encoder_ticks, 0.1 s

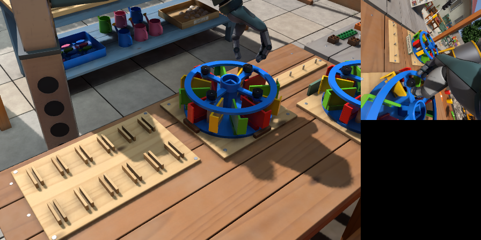R joints 44 39 118 -16 -20, 447 -369 140, -10 -20 -98, 88 -47 1, 39, tips 15 20 124, 21 73 125, 4 74 126. Torso joints 724. Base. Camera -47 -1188 680, 26 73 -64, 94 -33 0
2548,2496,3388,1863,1816,39,15,20,124,21,73,125,4,74,126,724,0,0,2048

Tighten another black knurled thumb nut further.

2549,2521,3379,1847,1815,39,15,20,124,21,74,125,4,74,126,724,0,0,2048
